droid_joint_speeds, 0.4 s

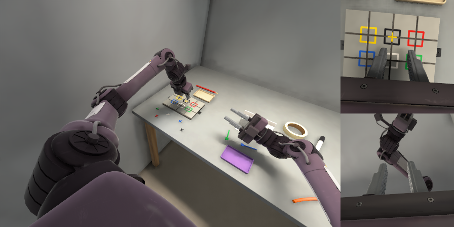R joints 60 0 -62 37 -42 59 145, 577 192 170, -13 97 21, -48 12 -87, 32. L joints 47 55 -26 70 -77 -33 87, 620 474 88, 44 5 -90, 12 -99 0, 32. Torso joints 656. Camera 112 62 590, 49 51 -71, 72 -69 0

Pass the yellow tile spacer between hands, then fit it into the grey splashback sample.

[0.00, 0.00, 0.00, 0.00, 0.00, 0.00, 0.00, 0.71, 0.07, 0.12, -0.14, 0.16, -0.09, 0.10, 0.20, 0.71, -0.001]
